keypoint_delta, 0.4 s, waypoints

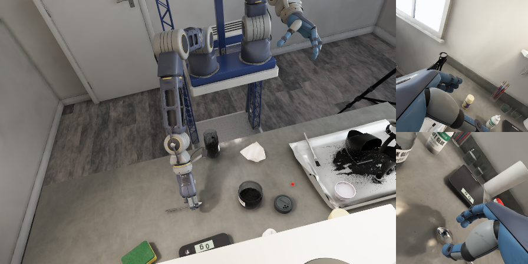R -134 810 425, 1 100 -7, 14 -7 -99, 43, tips 13 12 105, 20 68 105, 6 67 105, -8 34 55. L 227 405 661, -47 38 -80, -88 -13 45, 81, tips 13 10 103, 18 -89 104, 3 -89 105, -11 -90 102. Camera 853, -11 73 67, 99 15 0

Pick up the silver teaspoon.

R499521493498498502499504520t500508499i500496499m500496499r500499499 L500500500
